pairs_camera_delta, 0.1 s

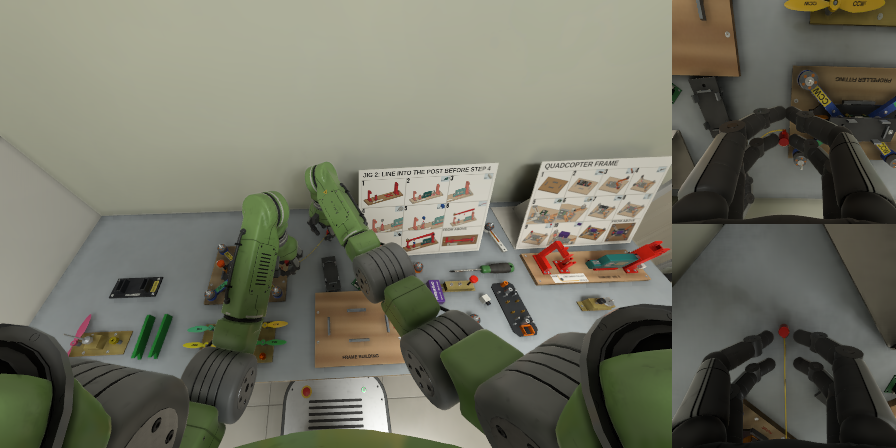R -39 26 856, 0 59 81, 83 45 -32, 21, tips 18 -19 146, 18 18 147, -18 19 147, -18 -19 146. L -144 124 702, 0 59 80, -100 4 -3, 0, tips 18 8 146, 18 -5 146, -18 -13 146, -18 14 146. Base. Head -2 54. Camera 740, 0 -59 -81

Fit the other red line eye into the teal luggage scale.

R: position x=+1 y=+8 z=+11 rotation rx=+0.0 ry=+0.1 rz=-0.7 grip=+1 index index_x=+0 index_y=+0 index_z=+0 middle middle_x=+0 middle_y=+0 middle_z=+0 ring ring_x=+0 ring_y=+0 ring_z=+0 | L: position x=+0 y=+0 z=+0 thumb thumb_x=+0 thumb_y=-3 thumb_z=-1 index index_x=+0 index_y=+4 index_z=-2 middle middle_x=+0 middle_y=+5 middle_z=-2 ring ring_x=+0 ring_y=-4 ring_z=-2 | base forward=+0 left=+0 turn_left=+0.0
